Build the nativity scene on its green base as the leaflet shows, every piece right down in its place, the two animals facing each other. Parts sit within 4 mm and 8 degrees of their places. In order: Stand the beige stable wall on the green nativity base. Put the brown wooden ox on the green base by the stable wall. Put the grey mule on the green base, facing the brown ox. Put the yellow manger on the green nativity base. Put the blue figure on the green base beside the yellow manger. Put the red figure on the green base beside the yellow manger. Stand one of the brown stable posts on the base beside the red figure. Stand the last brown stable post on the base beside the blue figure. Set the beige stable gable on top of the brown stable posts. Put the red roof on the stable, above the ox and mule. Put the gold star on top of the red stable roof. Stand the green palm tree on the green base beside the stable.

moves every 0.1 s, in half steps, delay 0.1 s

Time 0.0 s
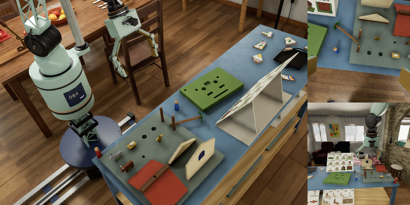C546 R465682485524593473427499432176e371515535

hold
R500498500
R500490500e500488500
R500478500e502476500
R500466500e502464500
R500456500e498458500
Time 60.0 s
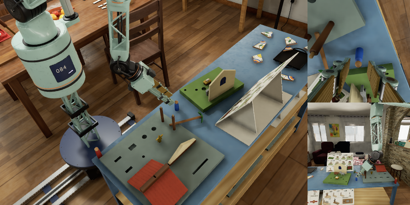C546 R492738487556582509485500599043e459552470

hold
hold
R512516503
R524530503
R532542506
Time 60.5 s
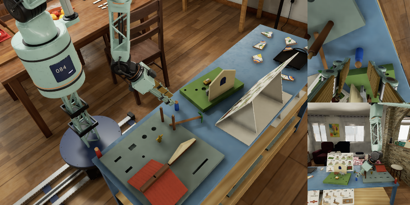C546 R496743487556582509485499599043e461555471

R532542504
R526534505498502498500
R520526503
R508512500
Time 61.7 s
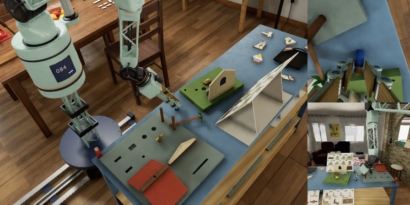C546 R501749488557582509485500599021e466563473

R500500500
R500496500
R500482500
R500466500
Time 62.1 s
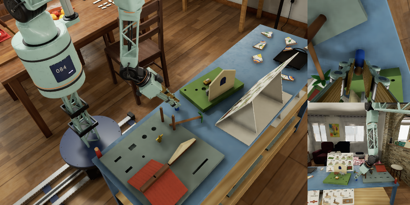C546 R501747488557582508485500599020e466562473

R498460500
R500466500
R500482500
hold
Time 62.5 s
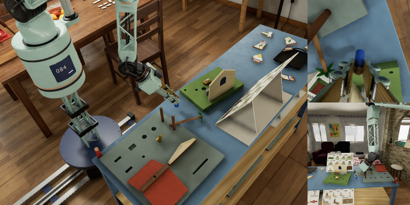C546 R500741488557582508485500599020e463555475

hold
hold
hold
R500498500
hold
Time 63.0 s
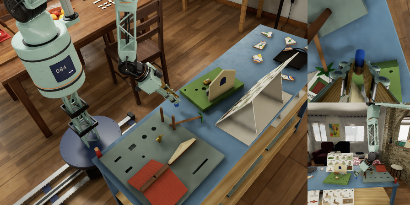C546 R501741488557582509485500599020e463555475

R500498500
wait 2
R510486507
R523472515500504500500
R548462535500510502500
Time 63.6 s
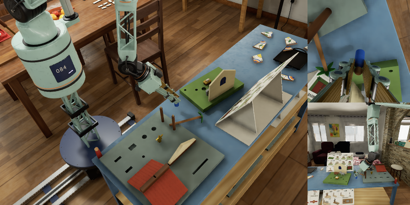C546 R502739489557582509486500599020e463552478

R573460554498516502500
R594462569498522502500
R602464576498526500500
R606472578496530500500
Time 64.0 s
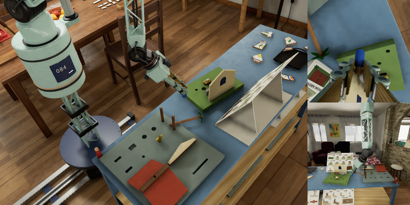C546 R520731502557582501500499600020e469543502

R606482578496532500500
R608494580496534500500
R606506578498532498500
R600518576498526498500
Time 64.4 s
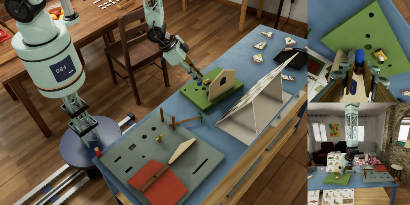C546 R539729515555583490519499598020e475543530

R590526569496522498500
R573538556498516498500
R554542541498510496500
R527542520
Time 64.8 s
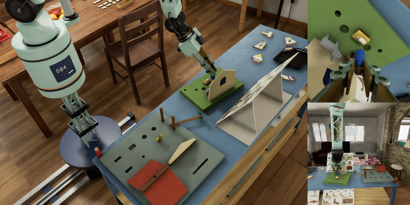C546 R557736529553583481534500594020e481552546

R510532507
R500520500500498498500
hold
hold
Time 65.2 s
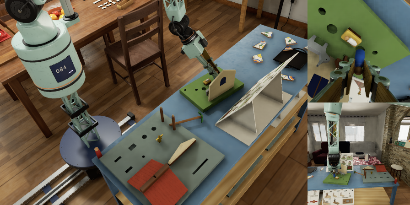C546 R559741530554582480534500594020e483557547

hold
R500504498
R500508498
R500510498
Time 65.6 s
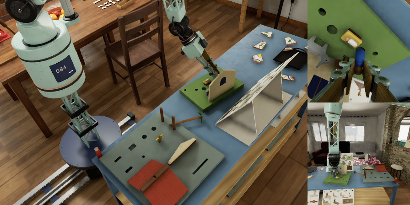C546 R558741530554582480534500594020e484558547

R500508500
R500508500
R500508500
R500506500
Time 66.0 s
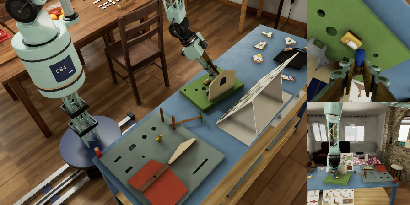C546 R558743530554582480534500594020e484559547

hold
hold
R500504500
R500508500
R500510500
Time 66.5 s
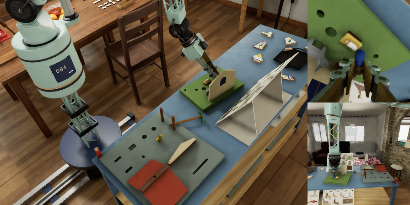C546 R558744530554582480534500594020e485560547

R500510500
hold
hold
R500504500500500500522
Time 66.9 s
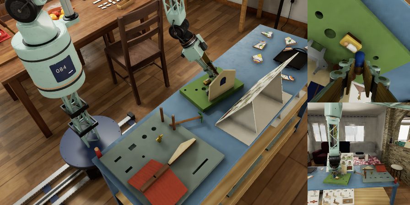C546 R558745530554582480534500594020e485561547

hold
hold
hold
hold
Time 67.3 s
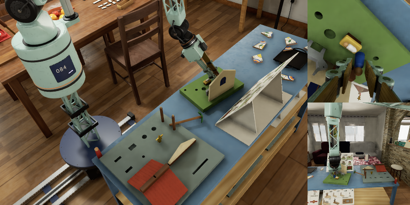C546 R558745530554582480534500594042e485562547

hold
R498496500
R488482503
R478462507
R459440510
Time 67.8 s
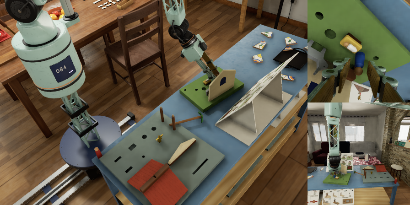C546 R557743530554582480534500594042e484558547

R440432505500502502500
R415446477500504508500
R395472444501508512500
R386494419501512516500
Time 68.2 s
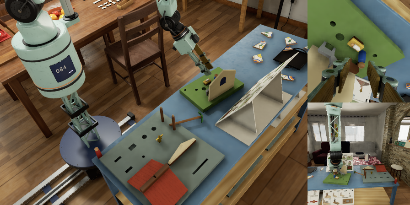C546 R540731527551583479536501593042e477544545

R383500413501514516500
R381500413501516516500
R381500411501518516500
R379502411499518516500
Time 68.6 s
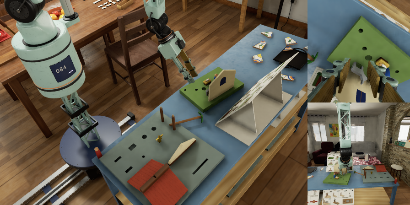C546 R516730509542588476545503589042e472538530

R379502411499518516500
R381502411501520516500
R381500411501520516500
R379500411501518516500
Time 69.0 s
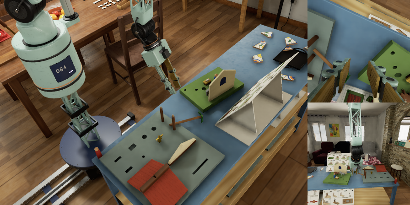C546 R495730494532591474554505584042e467535514

R381502413501514514500
R389502418503502512500
R396502424503492510500
R404502428504486508500
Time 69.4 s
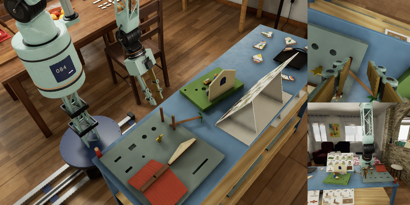C546 R469730475524594476555507583042e458533491

R412502435506482506500
R415500439506482504500
R421500443506482502500
R425500448506482498500
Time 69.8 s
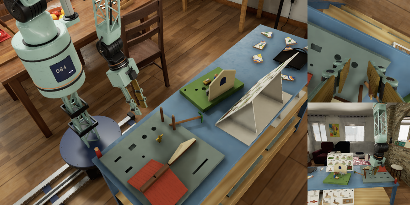C546 R453730464525595482545505589042e443533468

R429500448508480496500
R429500448506482494500
R431500448506482494500
R431500450504482492500
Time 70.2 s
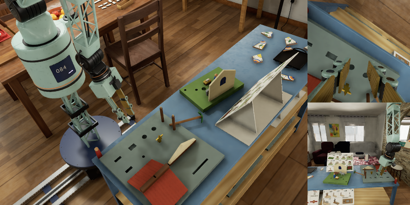C546 R437730452530595490531500595042e424534446

R431500448504482492500
R429500450503484490500
R429500448501484488500
R427500448501484488500
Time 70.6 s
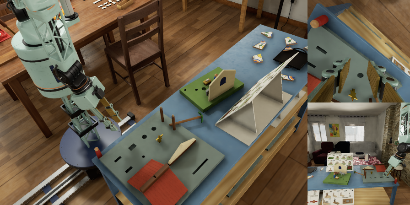C546 R424730443536593495520497598042e400536428

R423500444499486488500
R421500441497488490500
R419500441497488490500
R423508440495492490500
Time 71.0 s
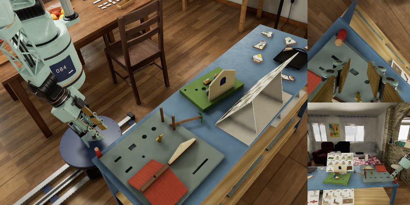C546 R408730431544590498510497600042e373538415

R431516442494494492500
R462526462
R491528481
R506520494
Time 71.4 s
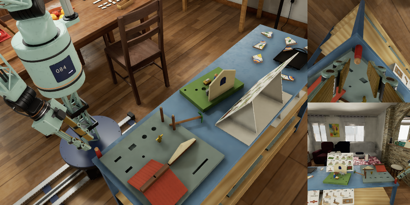C546 R397734422549587498505499600042e358544408

hold
hold
hold
R510516501
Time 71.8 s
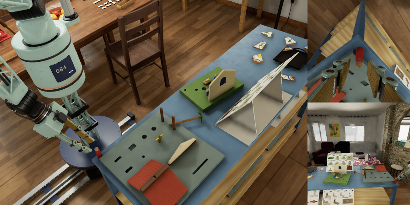C546 R398736421548588498505500600042e360545408

R520534499
R530548500
R528548500
R522538499498502500500
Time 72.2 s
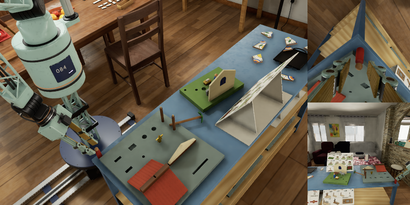C546 R403744421548588498505499600042e366553405

R516528499
R508512500
hold
hold
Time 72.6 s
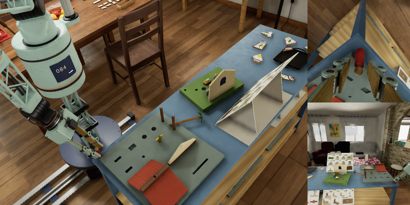C546 R405748421548588497506500600042e369557404

R500502500500500500460
R500502500500500500460
R500500500500500500460
R500498500500500500460
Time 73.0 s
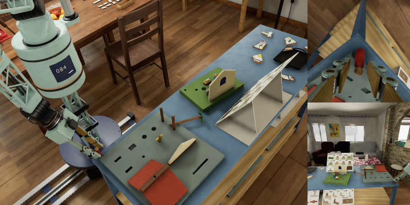C546 R405748421548588497506500600027e369557403

hold
hold
R500492500
R500474500
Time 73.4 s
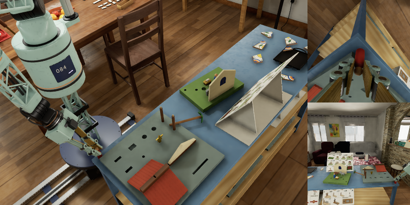C546 R405747421548588497506500600020e369557404

R500462500
R500460500
R500474500
R500488500
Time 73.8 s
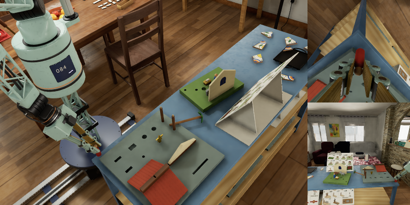C546 R405740421548588496506501600020e368549407

hold
hold
R509490511500498500500
R525480525502496500500
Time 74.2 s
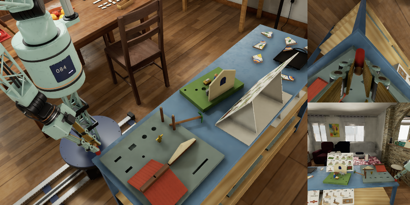C546 R405739422548587497506500600020e368548408

R551480553504494504500
R574486578506490506500
R589492595508488506500
R590494599508486506500
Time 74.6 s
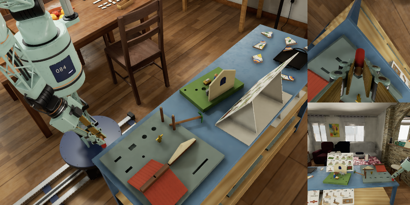C546 R416736433546589502501498600020e388544417

R587496595508488506500
R587496593506488506500
R585494591504490506500
R585494587502490506500
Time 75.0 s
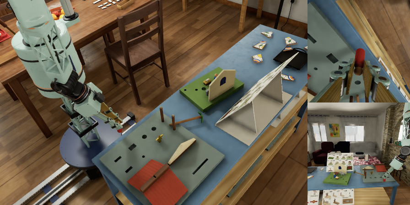C546 R434735453540591508493494600020e414541432

R587496583502492506500
R590496579502492504500
R592494579500494502500
R598494576498496500500
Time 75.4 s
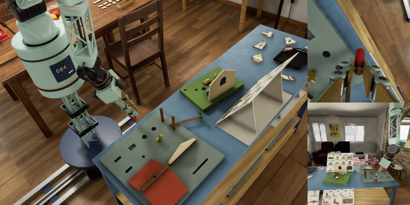C546 R453734470535593511488493599020e436538454

R604494574496496500500
R610496570496498498500
R618494569496500496500
R622494565496502494500
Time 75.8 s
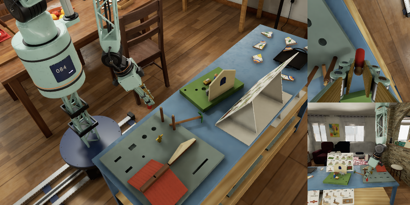C546 R474733485534594509487495599020e452536478

R627494561494502492500
R627494559497504490500
R629494559497504488500
R629494559499504488500
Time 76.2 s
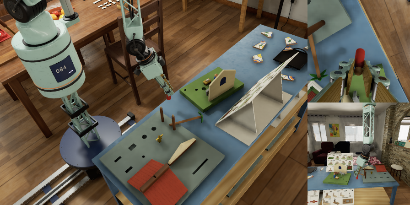C546 R500732498537593506489498599020e463536499

R627494559499504486500
R625496557499504486500
R619498553499504486500
R604510546499502488500
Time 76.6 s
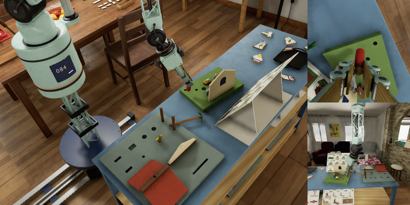C546 R529731512544590504492500600020e470540514

R582522535501502488500
R549530521
R520532505
R502522498
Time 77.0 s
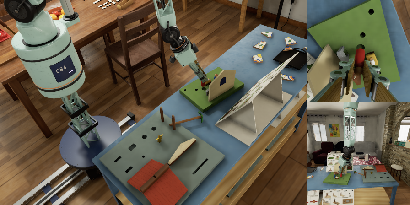C546 R541736518547588503492500600020e476547520

R498510496
hold
hold
R500510498
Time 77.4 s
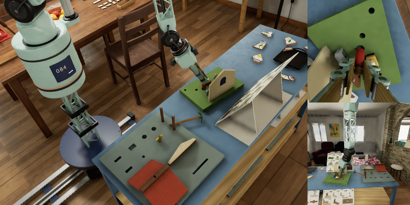C546 R541738517549587503492500600020e476548519

R500516498
R500516498
R500508498
R500506498
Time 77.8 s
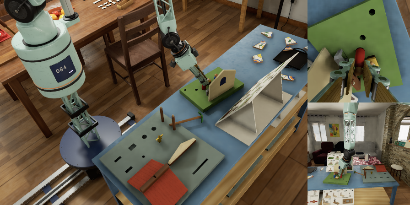C546 R541741517548587503492500600020e477551519

R500508500
R500508500
hold
hold
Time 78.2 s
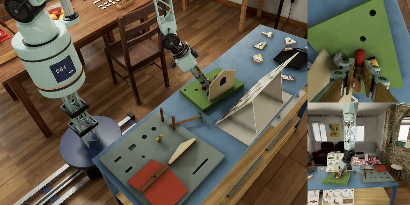C546 R541742517548587503492500600020e478552519

hold
R498502500
R500506500
R500510500
R500510500
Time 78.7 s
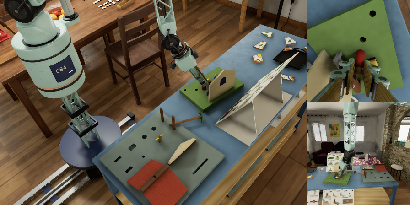C546 R541743517548587503492500600020e478553518

R500506500
hold
hold
R500504500500500500516
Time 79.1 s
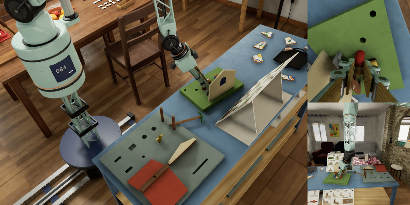C546 R541743517548587504492500600020e479553518

hold
hold
R500504500
hold
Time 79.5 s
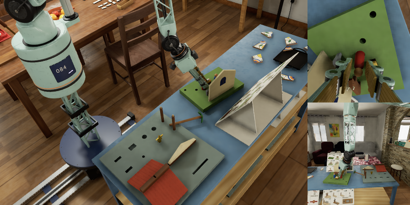C546 R541744517549587503492500600037e479554518

hold
R496490500
R486474499
R472450496
R458430494
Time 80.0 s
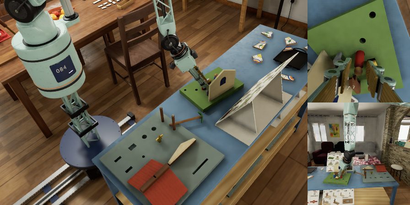C546 R538739517549587503492501600037e476549518

R443422477
R423430454
R408442431500500502500
R401454418502502502500
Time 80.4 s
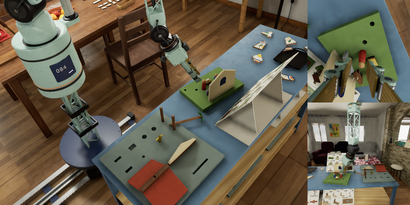C546 R523724508549587502493501600037e465534511

R397460414
R395468410502502502500
R395478410
R393488410500502504500
